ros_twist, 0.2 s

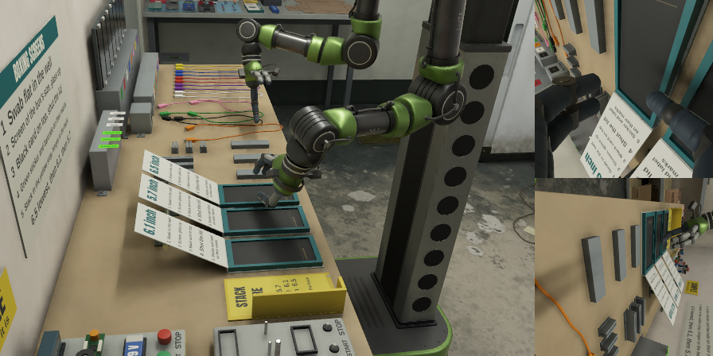R 368 -190 906, -9 89 -45, -5 45 89, 126, tips 0 -86 139, 12 84 140, -12 85 140. L 420 213 867, 33 -74 -59, 6 64 -77, 39, tips 0 29 146, 12 -28 147, -12 -28 147. Base. Camera 590 1213 1463, -15 -85 -50, -99 15 5

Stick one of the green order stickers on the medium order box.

right_twist: {linear: {x: 0.000, y: 0.000, z: 0.000}, angular: {x: 0.00, y: 0.00, z: 0.00}}
right_gripper: {position: 0.126}
right_thumb: {thumb_x: 0.000, thumb_y: 0.000, thumb_z: 0.000}
right_index: {index_x: 0.000, index_y: 0.000, index_z: 0.000}
right_middle: {middle_x: 0.000, middle_y: 0.000, middle_z: 0.000}
left_twist: {linear: {x: 0.045, y: -0.013, z: 0.071}, angular: {x: 0.35, y: -0.04, z: -0.32}}
left_gripper: {position: 0.039}
left_thumb: {thumb_x: 0.000, thumb_y: 0.000, thumb_z: 0.000}
left_index: {index_x: 0.000, index_y: 0.000, index_z: 0.000}
left_middle: {middle_x: 0.000, middle_y: 0.000, middle_z: 0.000}
cmd_vel: {linear: {x: 0.000, y: 0.000}, angular: {z: 0.00}}
